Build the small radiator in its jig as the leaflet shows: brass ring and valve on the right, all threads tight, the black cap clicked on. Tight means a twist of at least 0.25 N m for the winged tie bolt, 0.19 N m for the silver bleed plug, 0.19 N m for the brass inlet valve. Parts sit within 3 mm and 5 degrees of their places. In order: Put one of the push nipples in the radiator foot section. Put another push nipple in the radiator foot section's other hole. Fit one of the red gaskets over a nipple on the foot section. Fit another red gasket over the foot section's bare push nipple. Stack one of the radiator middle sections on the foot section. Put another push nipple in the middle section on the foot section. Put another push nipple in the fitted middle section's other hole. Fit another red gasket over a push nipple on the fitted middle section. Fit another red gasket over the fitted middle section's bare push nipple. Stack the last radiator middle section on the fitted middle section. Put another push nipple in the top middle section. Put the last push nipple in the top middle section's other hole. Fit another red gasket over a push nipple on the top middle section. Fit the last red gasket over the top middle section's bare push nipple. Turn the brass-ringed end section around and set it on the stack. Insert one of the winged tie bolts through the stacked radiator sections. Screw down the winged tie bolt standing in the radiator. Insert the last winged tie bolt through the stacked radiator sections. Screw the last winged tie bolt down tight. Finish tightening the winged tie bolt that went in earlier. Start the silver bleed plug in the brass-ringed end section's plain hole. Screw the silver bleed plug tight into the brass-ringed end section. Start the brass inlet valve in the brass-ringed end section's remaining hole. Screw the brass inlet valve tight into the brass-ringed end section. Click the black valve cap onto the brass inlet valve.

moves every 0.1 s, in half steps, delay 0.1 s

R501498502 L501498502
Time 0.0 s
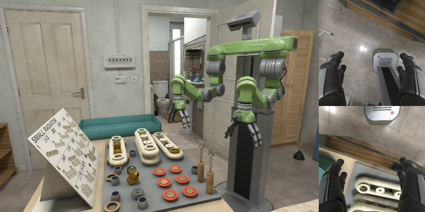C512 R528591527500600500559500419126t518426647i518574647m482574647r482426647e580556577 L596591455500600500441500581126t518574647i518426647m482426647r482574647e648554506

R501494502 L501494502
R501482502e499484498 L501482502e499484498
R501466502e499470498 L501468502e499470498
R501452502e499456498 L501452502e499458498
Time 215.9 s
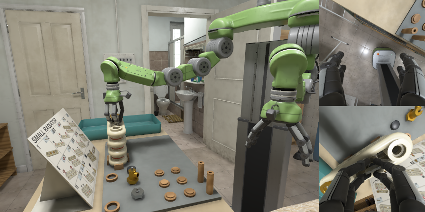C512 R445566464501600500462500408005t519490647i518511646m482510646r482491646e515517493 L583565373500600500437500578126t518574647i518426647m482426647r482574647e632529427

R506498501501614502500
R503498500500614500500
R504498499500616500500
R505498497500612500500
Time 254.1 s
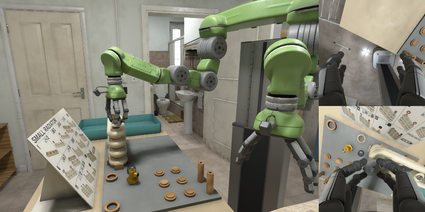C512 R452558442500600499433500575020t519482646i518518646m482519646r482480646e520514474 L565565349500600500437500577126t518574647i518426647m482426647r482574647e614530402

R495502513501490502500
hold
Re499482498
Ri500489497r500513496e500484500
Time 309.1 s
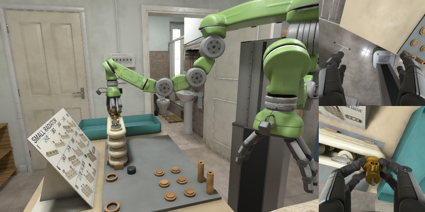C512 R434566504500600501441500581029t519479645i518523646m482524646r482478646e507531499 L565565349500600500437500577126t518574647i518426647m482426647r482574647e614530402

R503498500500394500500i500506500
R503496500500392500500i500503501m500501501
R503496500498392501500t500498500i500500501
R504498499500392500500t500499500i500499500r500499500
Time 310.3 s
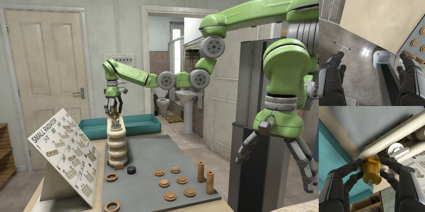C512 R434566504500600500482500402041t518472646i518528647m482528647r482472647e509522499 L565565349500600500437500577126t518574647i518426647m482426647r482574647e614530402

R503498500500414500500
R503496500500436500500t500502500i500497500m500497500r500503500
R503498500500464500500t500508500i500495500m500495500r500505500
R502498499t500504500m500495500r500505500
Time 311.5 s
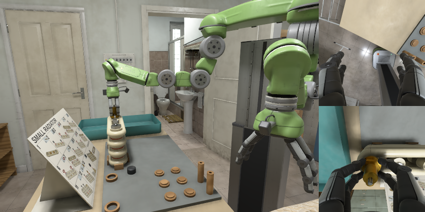C512 R434566504500600500521500402026t519480646i518522647m482520646r482475647e510519499 L565565349500600500437500577126t518574647i518426647m482426647r482574647e614530402

R504498499500604500500
R510498497500606500500t498521491i500467484m500479489r500530485
R513500493500606500500t498522492i500466485m500498501r500524488
R512500489500608500500m500506504r500518490
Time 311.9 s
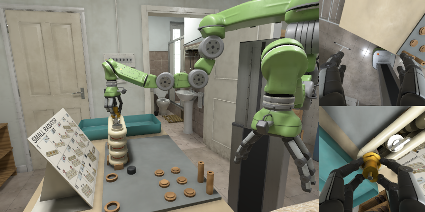C512 R434566506500600499445499417034t520475646i518525647m482501638r482490643e509524500 L564565349500600500437500577126t518574647i518426647m482426647r482574647e614530402

R510500486502608499500t499526490m500492496r500518489
R507500485500604500500r500516490
R506498488501600502500t500521492i500465485m500488493r500516491
R506498488501592502500t500521492i500467486m500490494r500514492
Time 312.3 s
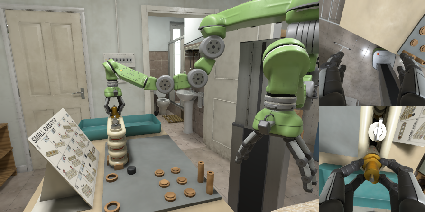C512 R434566506500600499403500474033t519477646i518526647m482504641r482491643e508528500 L565565349500600500437500577126t518574647i518426647m482426647r482574647e614530402

R503498488502570499500t500520493i500469488m500491495r500513493
R502498486502548499500t500520493m500492495
R501498487501526502500
Ri500470488r500511494
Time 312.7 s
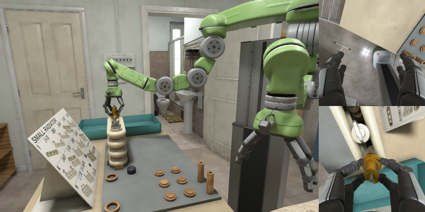C512 R435566505500600500400500510034t518476647i518526647m482506642r482491643e507530500 L565565349500600500437500577126t518574647i518426647m482426647r482574647e614530401

R502498486t500520493
hold
Rt500515495i500477492m500493496r500508496
Rt500505499i500492498m500498499r500503499
R502496486t500499500i500501500m500501500r500499500
Rm500501500
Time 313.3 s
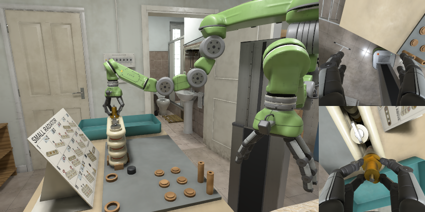C512 R435566505500600500401500511035t518475647i518526647m482507642r482491643e507530500 L565565349500600500437500577126t518574647i518426647m482426647r482574647e614530401

R501496487500502500500t500498500i500502500m500501500r500498500
Rt500498500i500502500m500502500r500498500
Rt500494500i500506500m500509501r500491501
Rt500491499i500507499m500523503r500480502
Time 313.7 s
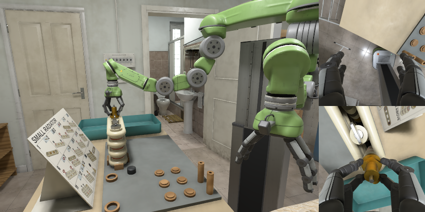C512 R434566505500600500401500512042t518472647i518529647m482510642r482486643e507530500 L565565349500600500437500577126t518574647i518426647m482426647r482574647e614530401

Rt500494500i500504500m500528504r500477503
Rt501499500i500500499m500526503
Ri500499500m500513501r500495501
Rt500502500m500499500r500501500
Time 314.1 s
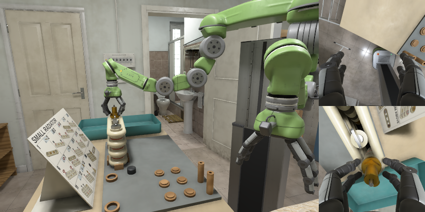C512 R434566503500600500401500511051t518467646i518533647m482537646r482465646e507530499 L565565348500600500437500577126t518574647i518426647m482426647r482574647e614530402

Ri500499500m500494500
R505498504r500502500
R503498505m500497500
hold
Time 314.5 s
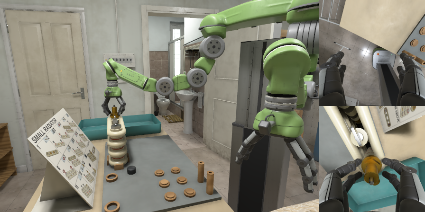C512 R434566504500600500401500511049t518468646i518532647m482533646r482468646e507530500 L565565349500600500437500577126t518574647i518426647m482426647r482574647e614530402

R503496500
hold
hold
R506470501
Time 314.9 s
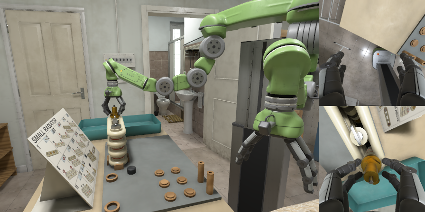C512 R434566504500600500401500511048t518468646i518532647m482533646r482468646e507529500 L565565348500600500437500577126t518574647i518426647m482426647r482574647e614530402

R504442499t500503500i500497500m500498500r500502500
R502424499t500505500i500495500m500495500r500505500
R502420496
R493406487r500503500
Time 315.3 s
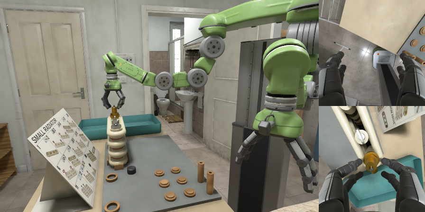C512 R434555505499600500401499511042t518471646i518529647m482530646r482471646e507522500 L565565349500600500437500577126t518574647i518426647m482426647r482574647e614530402

R486396470t500508498i500488497m500488497r500511497
R488394445t500502500i500497500m500497500r500502500
R499404420t500499501i500502501m500501501r500498501
R514428396500494500500t500496501
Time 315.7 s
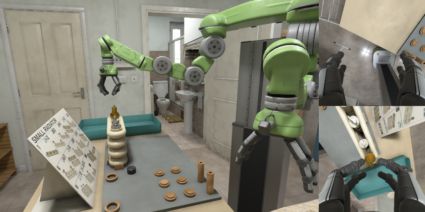C512 R432535496500600500401500511030t518476646i518522646m482523646r482477645e504502497 L565565349500600500437500577126t518574647i518426647m482426647r482574647e614530402

R528454381500488500500
R539486376500484500500i500501500r500499500
R542510377500482500500
R547534383499478498500
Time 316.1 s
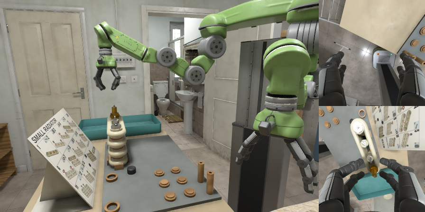C512 R438528469499600501400499501038t518473647i518527647m482526647r482473647e509494484 L565565348500600500437500577126t518574647i518426647m482426647r482574647e614530402

R549546389499476498500e528536453
R552562397499476498500
R552572404500476500500e531554461
R550584412498478501500
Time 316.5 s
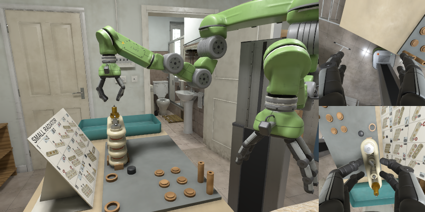C512 R447538449500600500401500486038t518473647i518527647m482526647r482473647e514500476 L565565348500600500437500577126t518574647i518426647m482426647r482574647e614530402

R549592421497480500500
R549602435499480498500
R546610447500482500500
R543616460498486501500
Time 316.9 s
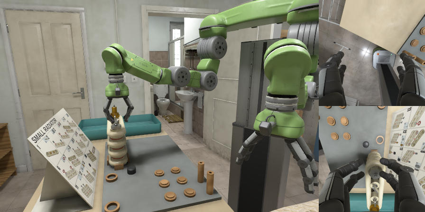C512 R457558433500600501404500471038t518473647i518527647m482527647r482473647e520515470 L565565348500600500437500577126t518574647i518426647m482426647r482574647e614530402

R539620472498490501500
R537622486498494501500e532572507 Le498498497
R532620497
R526606509
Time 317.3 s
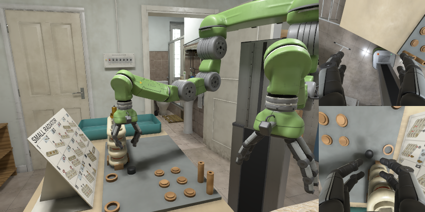C512 R465587428500600501406500465038t518473647i518527647m482527647r482473647e529535470 L565565348500600500437500577126t518574647i518426647m482426647r482574647e614529402

R518584512
R510548510
hold
hold
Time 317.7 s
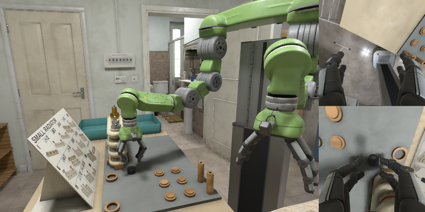C512 R467598429500600500406500465038t518473647i518527647m482527647r482473647e532541472 L565565348500600500437500577126t518574647i518426647m482426647r482574647e614529402

hold
R501498502
hold
R499500498
hold
R499498498
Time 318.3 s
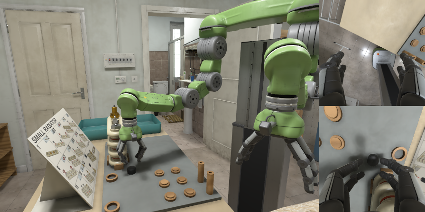C512 R467599429499600500406499465038t518473647i518527647m482527647r482473647e532542472 L565565348500600500437500577126t518574647i518426647m482426647r482574647e614529402

hold
hold
R502504503
R501526502499500498500
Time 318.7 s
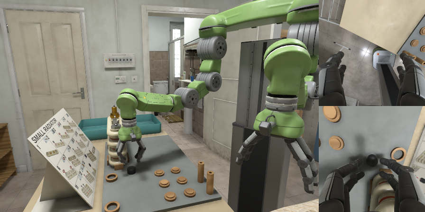C512 R467599429499600500406499465038t518473647i518527647m482527647r482473647e531541472 L565565348500600500437500577126t518574647i518426647m482426647r482574647e614529402

R497550500
R497554500
R498544501500500500500t500503500i500497500m500497500r500503500
R501526502t500508500i500491500m500491500r500508500
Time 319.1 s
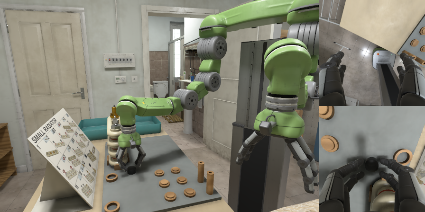C512 R466608429501600500406501465038t518473647i518527647m482526647r482473647e530544471 L565565348500600500437500577126t518574647i518426647m482426647r482574647e614529402

Rt500512500i500488500m500488500r500512500
R502500503t500503499i500495498m500495498r500505499
Rt500511496i500484494m500484494r500516494
Rt500518492i500474488m500473488r500526488
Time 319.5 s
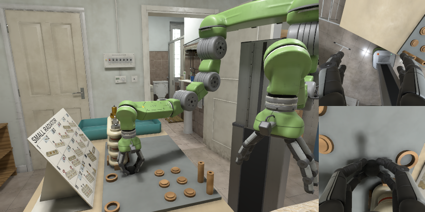C512 R466610429501600500406501465020t518481646i518517646m482518646r482482646e531545472 L565565348500600500437500577126t518574647i518426647m482426647r482574647e614529402

Rt500523489i500469484m500469484r500531484
R502494499t500520491i500472486
R499468496m500472486r500529485
R494436492
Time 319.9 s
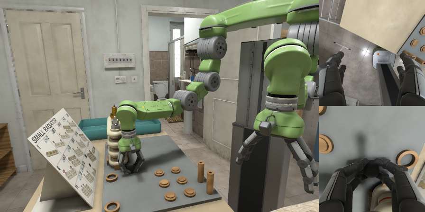C512 R466610429501600500406500465011t519486645i518513644m482513644r482486645e530545471 L565565348500600500437500577126t518574647i518426647m482426647r482574647e614529402

R489404488t499519491
R485386489m500473486r500527486e474446481
R478374494
R473372504t499518492i500474487m500474487r500526487
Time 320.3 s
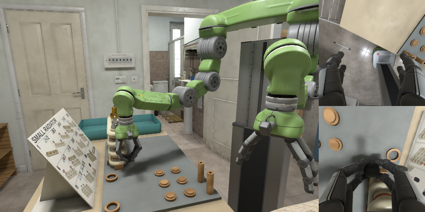C512 R464593427500600499406500465011t519486645i518513645m482513645r482486645e528538470 L565565348500600500437500577126t518574647i518426647m482426647r482574647e614529402

R470374517
R467374529
R465378540
R463382551t499517492i501475487m501475488r501525487
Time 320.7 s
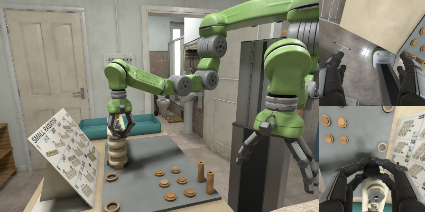C512 R458567429500600499406500465011t519486645i518513645m482513645r482486645e522524468 L565565348500600500437500577126t518574647i518426647m482426647r482574647e614529402

R462388564i501476488r501524488
R460396575t499516493i501476488m501476489r501524488
R458408586i501476488m501476489r501524488
R459418593i501476488m501476489r501524488
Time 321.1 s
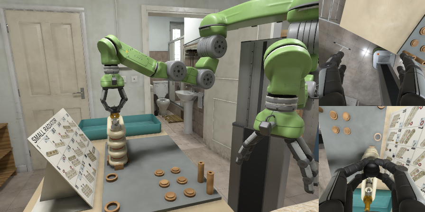C512 R449544441500600499406500465011t519486645i518513645m482513645r482486645e516507472 L565565348500600500437500577126t518574647i518426647m482426647r482574647e614529402

R460432602
R461444611
R464464619i501477489m501477489r501523489
R468480624
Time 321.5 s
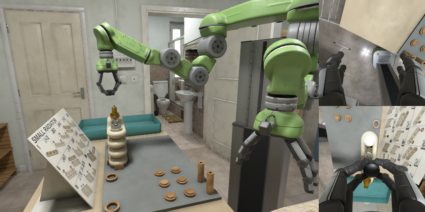C512 R440530462501600499406500465011t519486645i518513645m482513645r482486645e510493481 L565565348500600500437500577126t518574647i518426647m482426647r482574647e614529402

R475506623
R482530619
R492560609i501477489m501477490r501523489
R500576596i501477489m501478490r501523489
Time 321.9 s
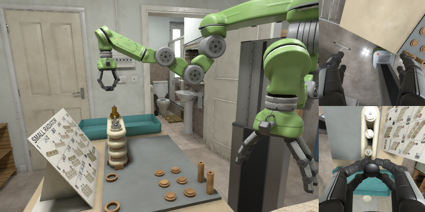C512 R434531487501600499406501465011t519486645i518513645m482513645r482486645e507493492 L565565349500600500437500577126t518574647i518426647m482426647r482574647e614529402

R508580570i501477489m501478490r501523489
R511568546t498515493i501477489m501478490r501523489
R508538521i501477489m501478490r501523489
R505512507i501477489m501478490r501523489
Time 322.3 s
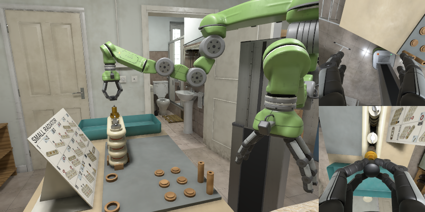C512 R434546503501600499406501465011t519486645i518513645m482513645r482486645e508506499 L565565349500600500437500577126t518574647i518426647m482426647r482574647e614529402

Ri501477489m501477489r501523489
Ri501477489m501477489r501523489
Ri502477489m502477489r502523489
Ri502477488m502477489r502523488
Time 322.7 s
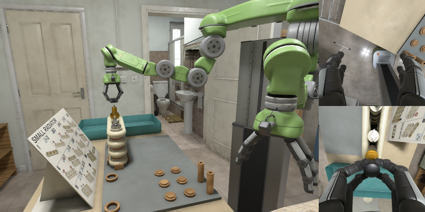C512 R434548504501600500406500465012t519486645i518513645m482513645r482486645e508507500 L565565349500600500437500577126t518574647i518426647m482426647r482574647e614529402

R504496499i502477488m502477489r502523488
R506496498i502477489m502477490r502523489
Ri502477488m502477489r502523488
Rt499516493i502477488m502477489r502523488
Ri502477489m502477489r502523489
Ri502477489m502477489r502523489
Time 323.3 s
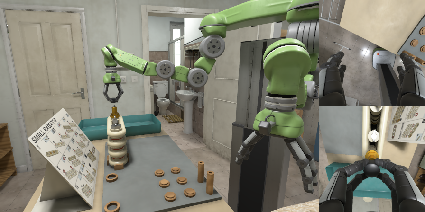C512 R434548504501600500406501465012t519486645i518513645m482514645r482486645e508507499 L565565349500600500437500577126t518574647i518426647m482426647r482574647e614529402

Ri502477489m502477490r502523489
Ri502477489m502477490r502523489
Rt499515493i502477489m502478490r502523489
Ri502478489m502478490r502522489
Ri502478489m502478490r502522489
Ri502478489m502478490r502522489
Ri502477489m502478490r502523489
R504504499i502477489m502478490r502523489
R504516499i502477489m502478490r502523489
R504522499i502478489m502478490r502523489
R503522500i502478489m502478490r502522489
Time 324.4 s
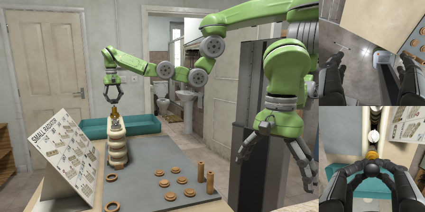C512 R435550504501600500406501465012t519486645i518513645m482514645r482486645e508508499 L565565349500600500437500577126t518574647i518426647m482426647r482574647e614529402

R502518499i502478489m502478490r502522489
R503516498i502478489m502478490r502522489
R504516499i502477489m502478490r502523489
R503516500i502477489m502478490r502523489
